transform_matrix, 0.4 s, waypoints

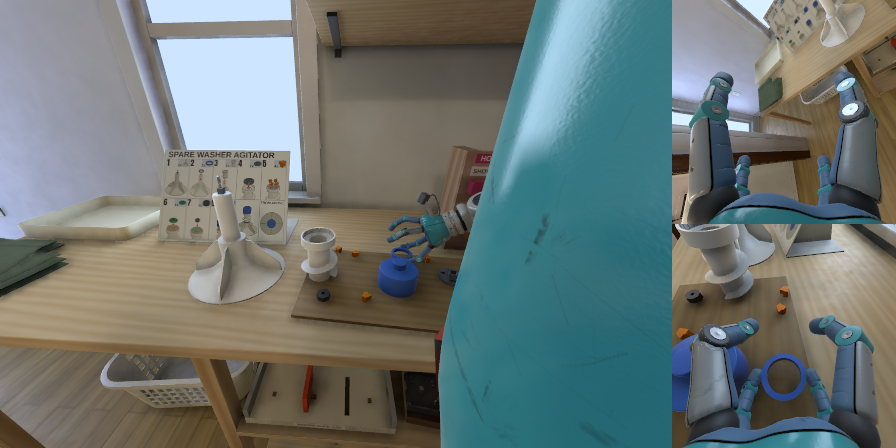R 272 -594 66, 81 26 -53, -14 -79 -60, 76, tips 0 -44 123, 44 0 123, 0 45 123, -46 0 123. L 382 254 458, 70 -53 -48, -66 -73 -15, 126, tips 0 73 123, 73 0 123, 0 -73 123, -73 0 123. Base. Head -57 26. Camera 126 -77 369, 50 -75 -43, -83 -55 0
right matrix: 0.571 -0.138 0.809 0.272 -0.557 -0.789 0.259 -0.594 0.603 -0.598 -0.527 0.066; gripper: 0.076; thumb: 0.000 -0.044 0.123; index: 0.044 0.000 0.123; middle: 0.000 0.045 0.123; ring: -0.046 0.000 0.123
left matrix: 0.274 -0.661 0.699 0.382 -0.425 -0.735 -0.528 0.254 0.862 -0.153 -0.483 0.458; gripper: 0.126; thumb: 0.000 0.073 0.123; index: 0.073 0.000 0.123; middle: 0.000 -0.073 0.123; ring: -0.073 0.000 0.123
base: 0.000 0.000 0.000
head: -0.987 0.449

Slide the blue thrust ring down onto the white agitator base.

right matrix: 0.584 -0.126 0.802 0.277 -0.532 -0.805 0.261 -0.593 0.613 -0.579 -0.537 0.090; gripper: 0.072; index: 0.044 0.000 0.124; middle: 0.000 0.042 0.122; ring: -0.041 0.000 0.122
left matrix: 0.274 -0.661 0.699 0.382 -0.425 -0.735 -0.528 0.254 0.863 -0.153 -0.482 0.458
